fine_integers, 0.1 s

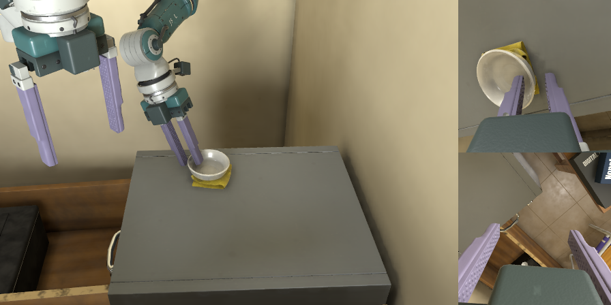R 347 -61 263, 0 0 -100, 0 -100 0, 80. L 233 199 31, 32 13 -94, -87 -34 -34, 24. Camera 779 -277 570, -55 59 -59, 73 68 0
34653,-6146,26340,31412,10,5,8000,23282,19905,3118,-23448,15991,-2830,2356

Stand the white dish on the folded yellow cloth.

34652,-6148,26342,31413,10,4,8000,23064,19854,3718,-23452,15990,-2834,2356
